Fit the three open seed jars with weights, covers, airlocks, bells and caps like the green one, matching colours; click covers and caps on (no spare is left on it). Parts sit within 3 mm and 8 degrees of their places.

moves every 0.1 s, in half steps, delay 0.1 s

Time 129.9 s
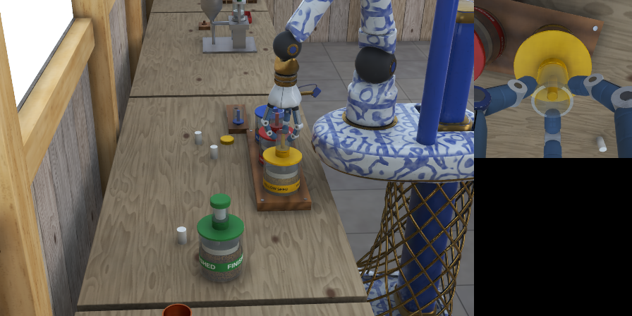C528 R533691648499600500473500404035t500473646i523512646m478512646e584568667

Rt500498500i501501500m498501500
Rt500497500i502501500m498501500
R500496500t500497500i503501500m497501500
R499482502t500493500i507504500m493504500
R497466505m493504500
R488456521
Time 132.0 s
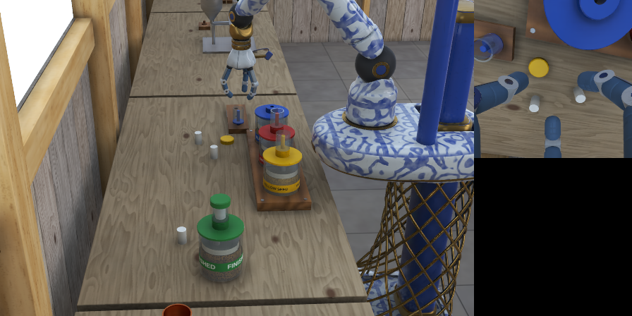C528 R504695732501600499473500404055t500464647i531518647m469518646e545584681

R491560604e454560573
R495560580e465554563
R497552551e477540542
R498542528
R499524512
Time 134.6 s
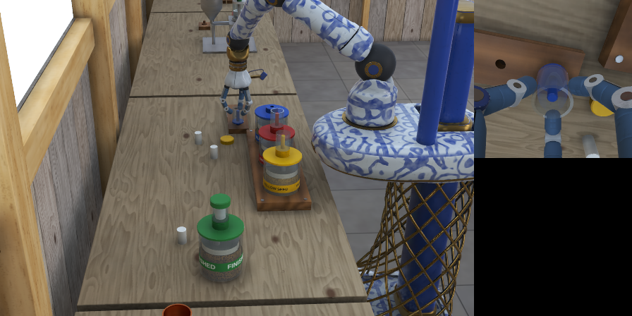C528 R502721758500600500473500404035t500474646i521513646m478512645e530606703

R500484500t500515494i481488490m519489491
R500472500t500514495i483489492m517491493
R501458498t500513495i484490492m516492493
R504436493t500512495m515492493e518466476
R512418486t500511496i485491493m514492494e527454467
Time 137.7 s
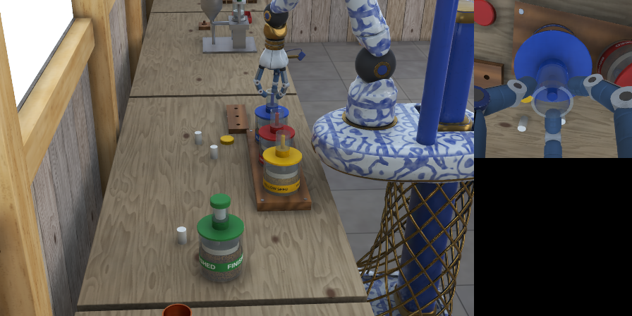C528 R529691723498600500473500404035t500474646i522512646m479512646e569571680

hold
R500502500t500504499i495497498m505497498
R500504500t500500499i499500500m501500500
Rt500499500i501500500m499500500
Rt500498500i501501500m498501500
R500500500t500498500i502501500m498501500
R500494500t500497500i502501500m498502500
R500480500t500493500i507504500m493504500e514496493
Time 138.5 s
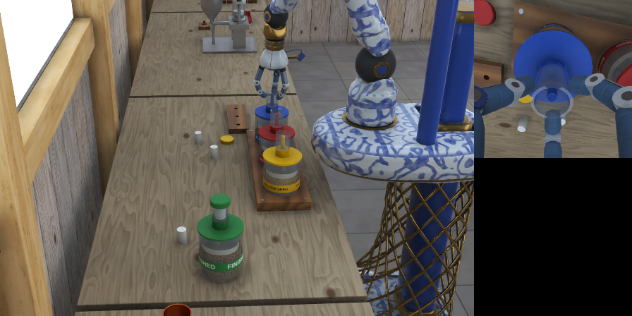C528 R529692723498600500473500404039t500471646i524513646m477513646e568572680

R498466499
R483456493m494503500
R462458489i503502500
R432482484
R405510480
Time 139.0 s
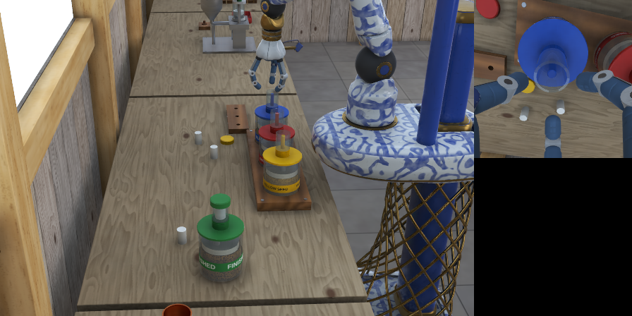C528 R523682721498600500473500404054t500464646i531517646m470517646e570571678

R383538488
R377560498500500500500
R379576509e376582499
R384584519e385592510
R392590529499500502500
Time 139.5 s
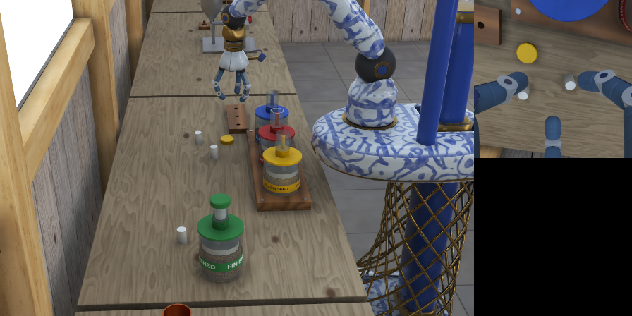C528 R492696721500600500473500404055t500464646i531518646m469518646e539590676

R401592538
R419588540
R439580534
R460564524
R478546514
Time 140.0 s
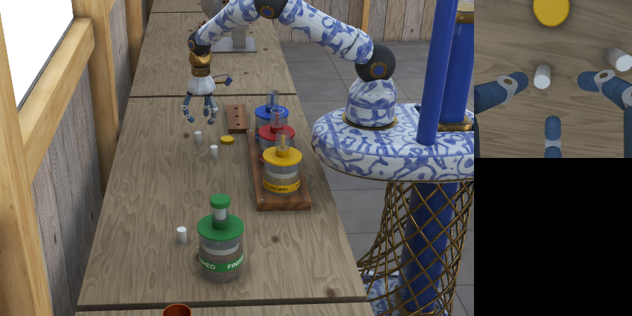C528 R470718730501600500473500404055t500464646i531518646m469518646e522614686

R492524509
R498508503
hold
hold
R500512500
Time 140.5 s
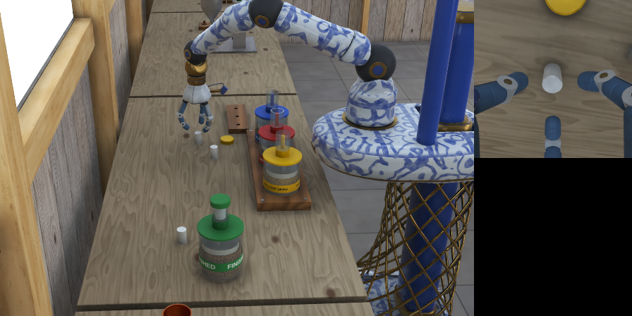C528 R469723731500600500473500404055t500464646i531518646m469518646e521616687

R499524502501500498500
R499530502e489524498
R502526501e492518497
hold
R500504500
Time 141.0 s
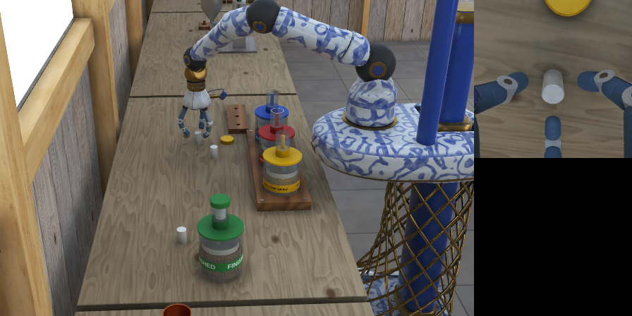C528 R469729731500600500473500404055t500464646i531518646m469518646e519620687

hold
hold
R500500500t500501500i498499500m502499500
R500502500t500507500i493496500m506496500
Rt500511500i490494500m510495500
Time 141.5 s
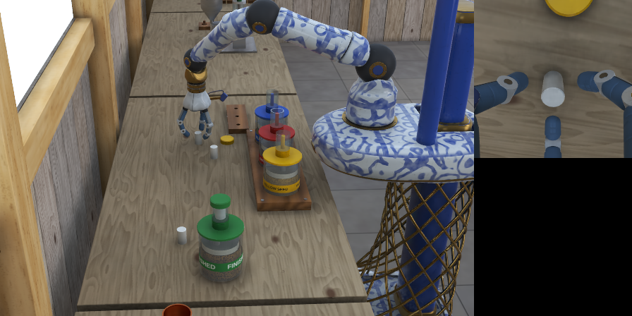C528 R468729731500600500473500404052t500466646i529517646m471517646e519621687

Rt500510500i490494500m509495500
Rt500510500i490494500m510495500
Rt500501500i497498499m502499499
Rt500509497i488493495m511493495
R500498500t500502500i497499500m502498500
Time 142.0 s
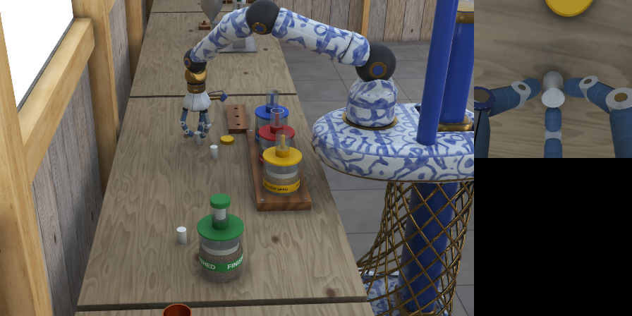C528 R468729731500600500473500404028t500477646i518510646m481511646e519621688

R500492500t500503501i498499501m501499502
R500484500t500501500i498499499m502499500
R503468499t500510495i486492492m514492492
R508452498t500517490i478487485m522487485
R524430497t500514493i482490489m518490489
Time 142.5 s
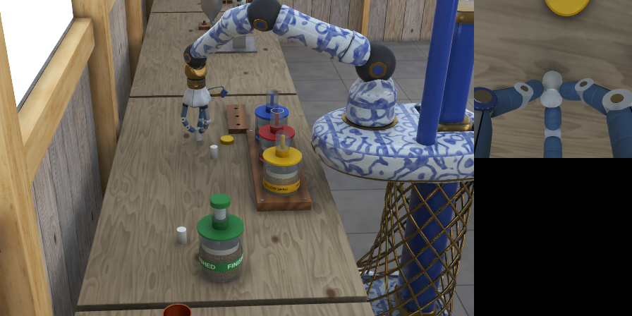C528 R469723731500600500473500404018t500481645i513507644m485509645e521616687

R541410496i484491490m517490490
R564396494m517490489e554410473
R580392491t500514493i483490489m517489489e566404469
R591394489e581404472
R600400490e592410477
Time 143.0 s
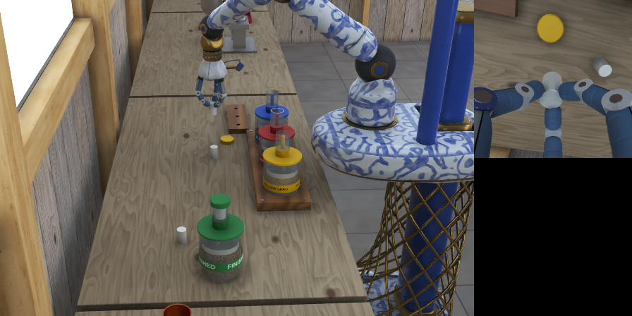C528 R487697729499600501473500404018t500481645i513507644m485509644e537592680

R606408489e601416481
R611414487e611422487
R614424487e619432495
R614436487
R601460488
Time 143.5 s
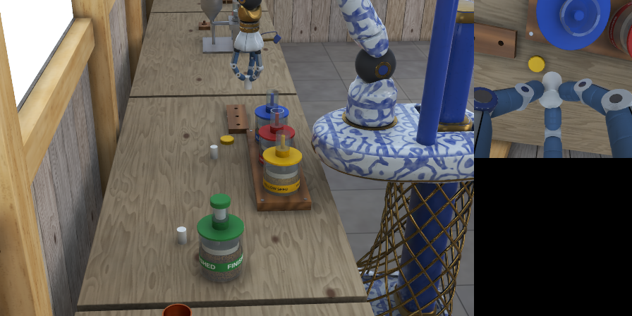C528 R513677725499600500473500404018t500481645i513507644m485508644e561575677

R583484490
R554506495
R528522497
R510518499
hold
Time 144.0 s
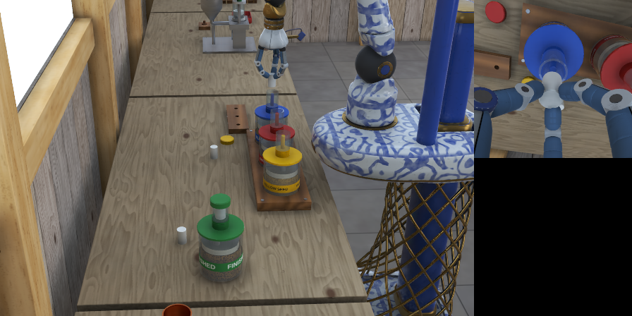C528 R529677723500600500473500404018t500481645i513507644m485508644e581568681

hold
R500500500
R500502500
R501506498502500504500
R502510497506500506500
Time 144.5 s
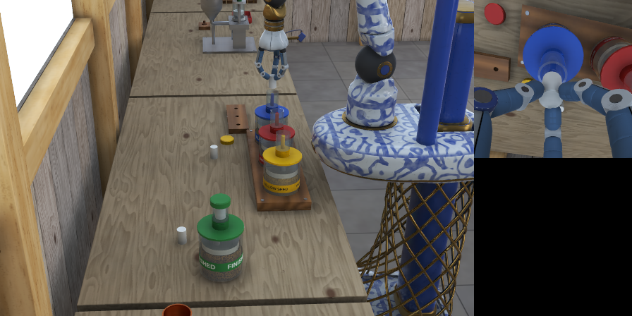C528 R529677723500600500473500404018t500481645i513507644m485508644e581568681

R504518498
R501526498
R500530500m516488490
R500530500
R500524500
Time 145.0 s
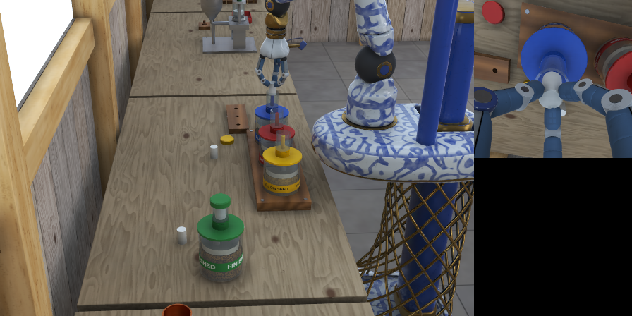C528 R529684723498600502473502404018t500481645i513507644m485508644e577569680

R499518502
hold
hold
Ri484490490
hold
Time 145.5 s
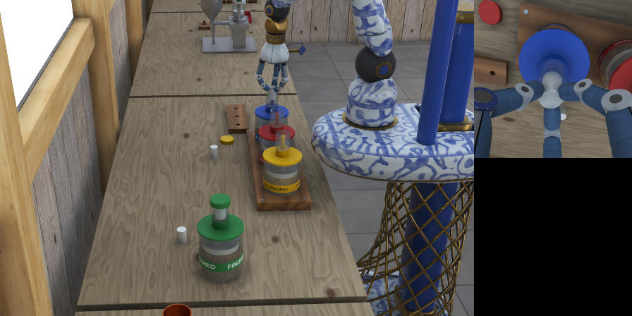C528 R529686723498600502473502404018t500481645i513507644m485508644e574570679

Rt500511495i488492493m513492493
Rt500504498i496497498m505497498
Rt500499500i500501500m499500500
Rt500499500i501501500m499500500
Rt500498500i501501500m498501500
Rt500498500i502501500
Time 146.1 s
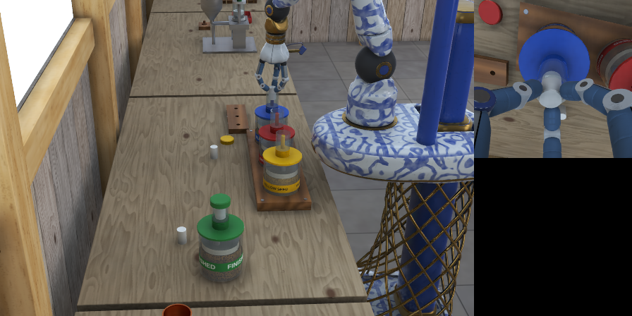C528 R529686723498600502473502404022t500479645i514509645m483509645e575570680

Rt500495500i506503500m496503500
Rt500495501i508504501m495504501
Ri507504502m495504501
Rt500497501i505503502
Ri503502501m498502501
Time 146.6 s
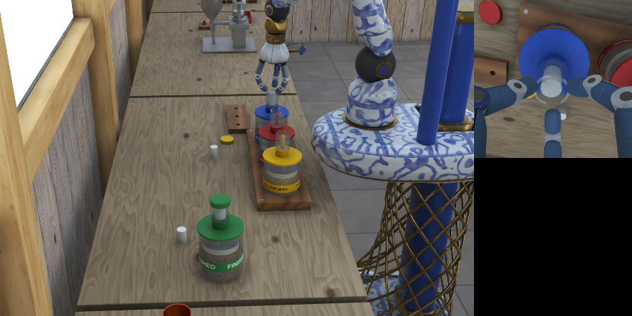C528 R529686723498600502473502404037t500473646i523513646m477513646e575570680

hold
hold
R500496500m499500500
R500492500
hold
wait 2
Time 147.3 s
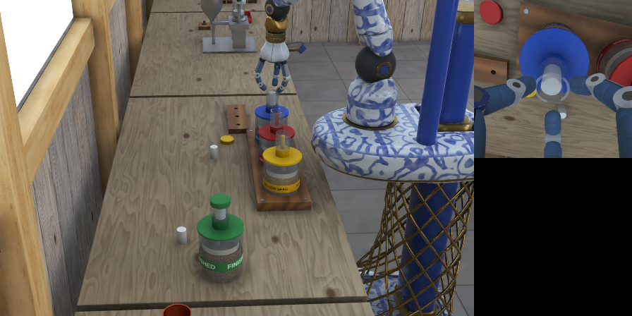C528 R529685723498600502473502404039t500472646i524514646m476514647e576569680

R500488500
R497478498
R481474492
R461478486
R439498476
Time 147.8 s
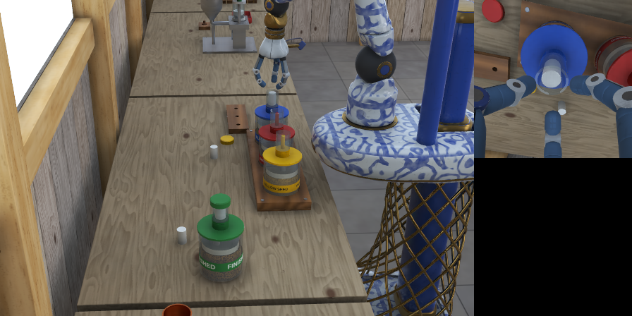C528 R526681722498600503473502404039t500472646i524514646m476514646e577569679

R420520469498500499500e419526466
R406544464
R401562461498500499500
R404576463
R408586465497500501500
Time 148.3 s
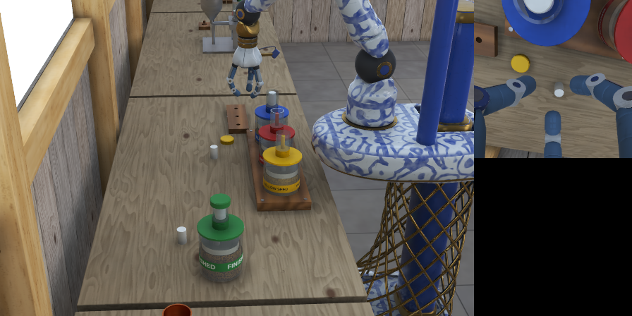C528 R506689714500600502473502404039t500472646i524514646m476514646e557577672

R420592469e411572489
R429598473e419574492
R448592480499500502500e435566500
R466580487e451556506
R482562495e468540505
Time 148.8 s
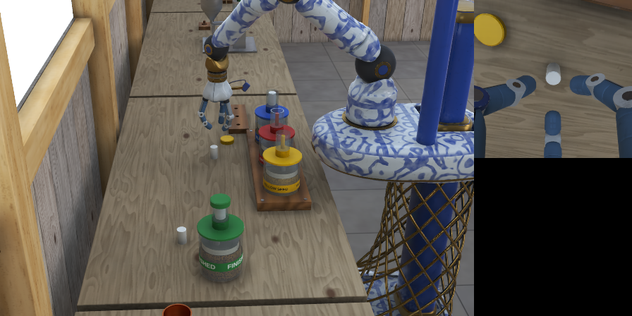C528 R485713706501600501473501404039t500472646i524514646m476514646e533596670

R492542497
R498522499
hold
hold
hold
